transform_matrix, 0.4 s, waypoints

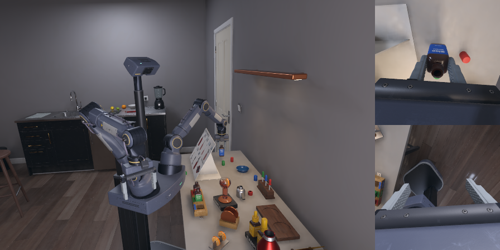R 239 -409 329, 0 0 -100, -50 -87 0, 110. L 253 686 108, 0 0 -100, 94 35 0, 39. Base. Camera 759 -1059 808, -41 88 -26, 91 41 -4
right matrix: 0.866 -0.500 0.000 0.239 -0.500 -0.866 0.000 -0.409 0.000 0.000 -1.000 0.329; gripper: 0.110
left matrix: -0.354 0.935 -0.002 0.253 0.935 0.354 0.000 0.686 0.001 -0.002 -1.000 0.108; gripper: 0.039
base: 0.000 0.000 0.000

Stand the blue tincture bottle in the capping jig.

right matrix: 0.866 -0.500 0.001 0.239 -0.500 -0.866 0.002 -0.409 -0.001 -0.002 -1.000 0.329
left matrix: -0.019 1.000 -0.002 0.260 1.000 0.019 0.001 0.661 0.001 -0.002 -1.000 0.197; gripper: 0.000
